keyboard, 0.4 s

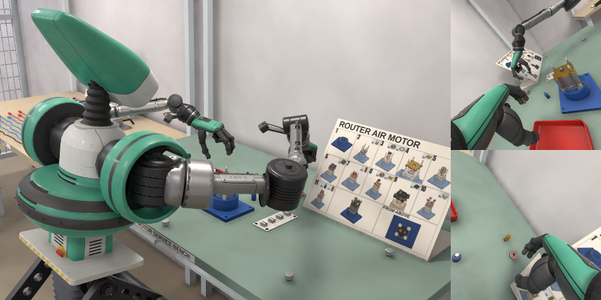R 230 613 1483, 2 100 4, 37 -5 93, 43, tips 15 18 124, 23 76 125, 6 76 125, -10 40 66, -21 39 59. L -20 593 1595, 32 94 -12, -87 34 37, 66, tips 15 -6 125, 24 -87 125, 6 -87 125, -9 -40 66, -22 -39 59. Base. Camera 722, 0 34 94, 100 -1 0

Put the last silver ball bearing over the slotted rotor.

R> d18 f35 w49 k3 e4 j1 z2 L> a4 f6 w4
